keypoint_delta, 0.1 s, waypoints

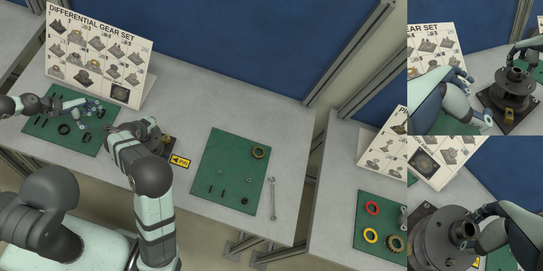R -73 1022 498, -2 100 3, 49 -2 87, 47, tips 12 9 104, 20 69 105, 5 69 105, -8 34 55. L -239 995 521, 66 67 -35, -47 0 -88, 39, tips 12 -4 97, 13 -75 98, 6 -36 62, -8 -34 55. Base. Camera 2039, 12 89 43, 99 -13 0

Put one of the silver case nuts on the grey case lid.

R499492501504500502499501494t500500500i500500500m500500500r500500500 L500500500502500504498499496t501500501i500500500m500500500r500500500 B500500500
